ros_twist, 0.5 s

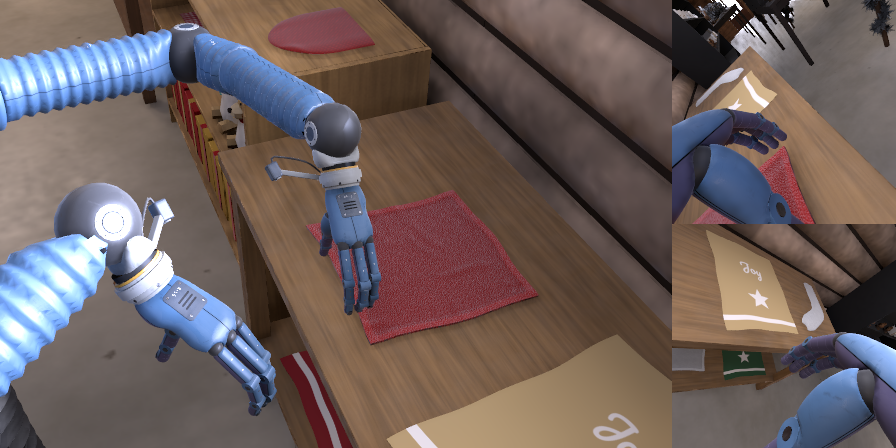R 750 36 996, 0 0 -100, 100 0 0, 116, tips 15 -27 139, 23 111 142, 6 111 142, -11 111 137. L 775 364 862, -3 -8 -100, -69 73 -4, 116, tips 15 27 139, 23 -111 142, 6 -111 142, -11 -112 137. Camera 1100 -407 1710, -29 69 -66, 92 39 0

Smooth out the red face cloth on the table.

right_twist: {linear: {x: 0.000, y: 0.000, z: 0.000}, angular: {x: 0.00, y: 0.00, z: 0.00}}
right_gripper: {position: 0.116}
right_thumb: {thumb_x: 0.000, thumb_y: 0.000, thumb_z: 0.000}
right_index: {index_x: 0.000, index_y: 0.000, index_z: 0.000}
right_middle: {middle_x: 0.000, middle_y: 0.000, middle_z: 0.000}
right_ring: {ring_x: 0.000, ring_y: 0.000, ring_z: 0.000}
left_twist: {linear: {x: 0.037, y: 0.027, z: -0.020}, angular: {x: 0.04, y: -0.03, z: -0.01}}
left_gripper: {position: 0.116}
left_thumb: {thumb_x: 0.000, thumb_y: 0.000, thumb_z: 0.000}
left_index: {index_x: 0.000, index_y: 0.000, index_z: 0.000}
left_middle: {middle_x: 0.000, middle_y: 0.000, middle_z: 0.000}
left_ring: {ring_x: 0.000, ring_y: 0.000, ring_z: 0.000}
